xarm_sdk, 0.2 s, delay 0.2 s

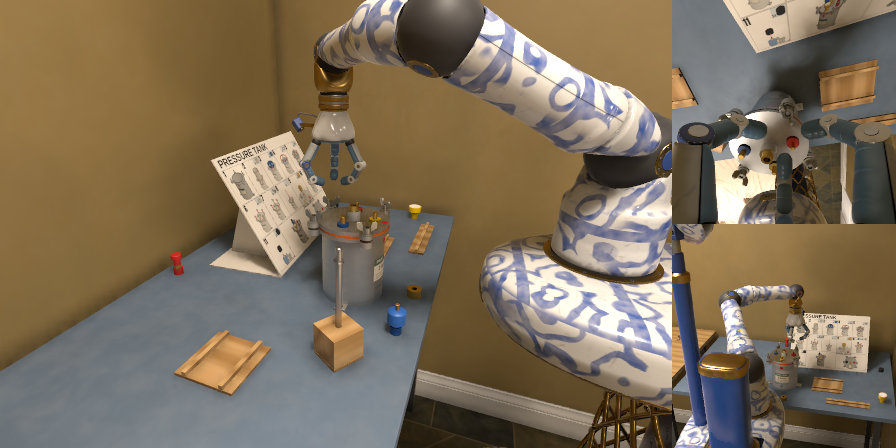R 538 -89 224, 0 1 -100, -69 -73 -1, 39, tips 0 -29 133, 25 14 132, -22 14 131. Base. Camera 276 649 453, 30 -87 -38, -94 -33 0
arm.set_servo_cartesian([537.9, -88.7, 224.1, -179.5, 0.7, -43.3])
arm.set_gripper_position(235)
arm.move_thumb(0.0, -28.6, 132.9)
arm.move_index(25.1, 13.8, 132.3)
arm.move_middle(-21.9, 13.5, 131.5)
base.move(0.0, 0.0, 0.0)

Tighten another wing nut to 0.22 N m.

arm.set_servo_cartesian([518.4, -67.9, 223.7, -179.3, 0.5, 3.4])
arm.set_gripper_position(248)
arm.move_thumb(0.0, -28.7, 132.2)
arm.move_index(24.7, 14.5, 132.0)
arm.move_middle(-24.9, 14.5, 132.5)
base.move(-0.1, 0.1, 0.0)
